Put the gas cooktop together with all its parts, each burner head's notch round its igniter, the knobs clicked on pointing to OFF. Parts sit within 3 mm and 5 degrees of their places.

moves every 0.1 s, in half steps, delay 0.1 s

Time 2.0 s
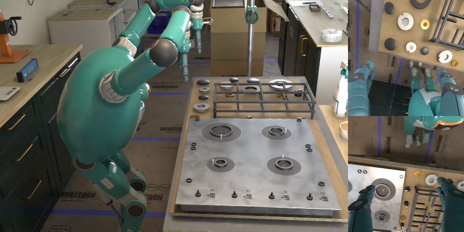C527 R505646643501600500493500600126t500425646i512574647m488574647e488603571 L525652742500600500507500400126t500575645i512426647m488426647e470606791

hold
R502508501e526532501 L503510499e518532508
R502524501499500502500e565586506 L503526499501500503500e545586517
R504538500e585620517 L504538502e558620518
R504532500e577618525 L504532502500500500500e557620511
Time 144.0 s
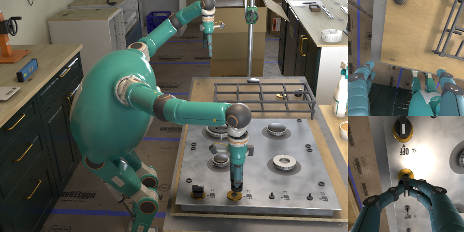C527 R540686503502600508512492599006t500489643i512512646m488511646e488644550 L539659747500600500505500400126t500575645i512426647m488426647e498633800

R496508500
R500510500
R500508500
R500510500
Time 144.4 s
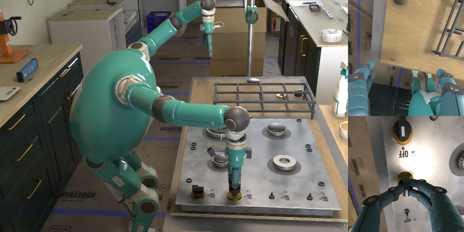C527 R539687503501600509512491599006t500489643i512512646m488511646e487645550 L539659747500600500505500400126t500575645i512426647m488426647e498633800

R500516500
R500512500
R500506500t500531480i500471483m500470482
hold
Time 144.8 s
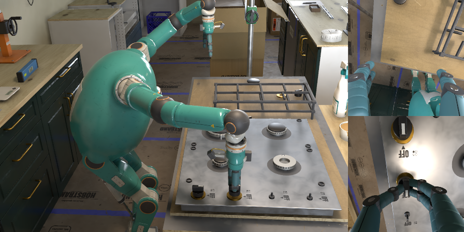C527 R539690503501600509512491599006t500489643i512512646m488511646e486645550 L539659747500600500505500400126t500575645i512426647m488426647e498633800

hold
hold
R500508500
R500516500
R500518500
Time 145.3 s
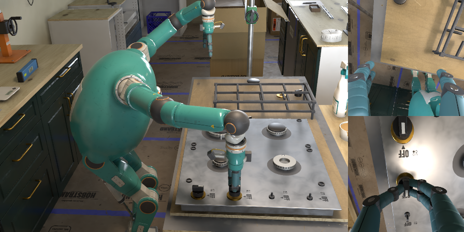C527 R539691503501600509512491599006t500489643i512512645m488511646e485646549 L539659747500600500505500400126t500575645i512426647m488426647e498633800

R500522500
R500530500
R501534498t500533478i500472485m500472485
R501534498
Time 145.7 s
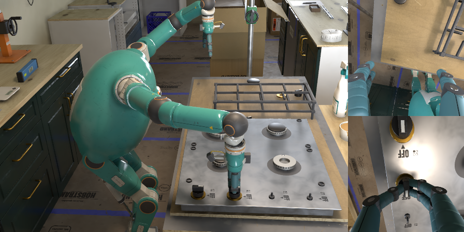C527 R539692504503600508512491599005t500489643i512512645m488511645e484645549 L539659747500600500505500400126t500575645i512426647m488426647e498633800

hold
hold
R503524499
R503514499
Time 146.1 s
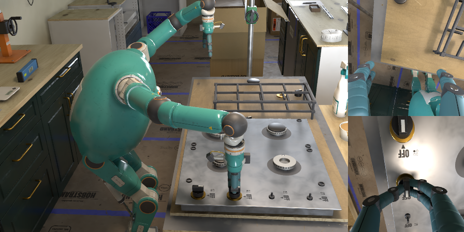C527 R539692503503600509512491599005t500490642i512512645m488512645e484646549 L539659747500600500505500400126t500575645i512426647m488426647e498633800

R500506500
R500498500
R500496500
hold
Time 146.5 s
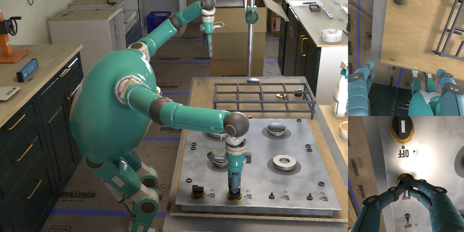C527 R539691503501600509512491599006t500489643i512512646m488512646e485646549 L539659747500600500505500400126t500575645i512426647m488426647e498633800

hold
R500500500t500526485i500478489m500478489
Rt500509496i500492497m500492497
Rt500499500i500501500m500501500
R500496500t500498500i500502500m500502500
R500484500t500497500i500503500m500503500
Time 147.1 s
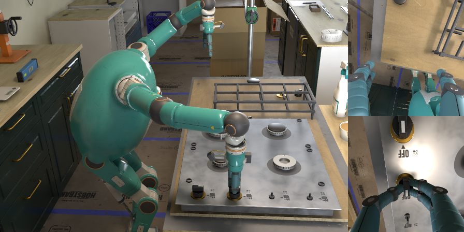C527 R539691503501600509512491599010t500487643i512514646m488514646e485646549 L539659747500600500505500400126t500575645i512426647m488426647e498633800

R502470505500502500500t500497500i500503500m500503500
R512462527498514499500t500486501i500513500m500513500
R523462555497528501500t500478502i500521501m500521501
R531470581496540505500t500472501i500526500m500527500
